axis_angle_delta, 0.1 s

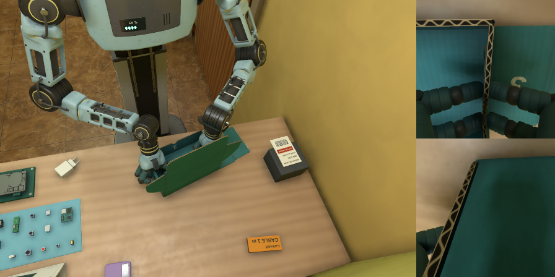R 411 -93 9, 46 -6 -89, -6 99 -10, 6, tips 19 -10 108, 19 12 106, -19 13 107, -19 -9 109. L 374 128 24, 3 1 -100, -11 99 0, 0, tips 19 7 108, 19 -8 108, -19 -8 107, -19 7 108. Base. Camera 767 -147 915, -43 28 -86, 39 92 11

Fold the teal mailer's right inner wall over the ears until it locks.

right position: 0.1 0.0 0.0; rotation: 0.13 -0.79 0.60 2.5; gripper: 0.0; thumb: 0.0 0.5 -0.4; index: 0.0 -0.5 -0.3; middle: 0.0 -0.6 -0.4; ring: 0.0 1.0 -0.7
left position: 0.2 0.0 0.0; rotation: 0.23 0.73 0.64 0.1; gripper: 0.2; thumb: 0.0 0.3 0.0; index: 0.0 -0.2 0.0; middle: 0.0 -0.3 0.0; ring: 0.0 0.2 0.0
base: 0.0 0.0 0.0
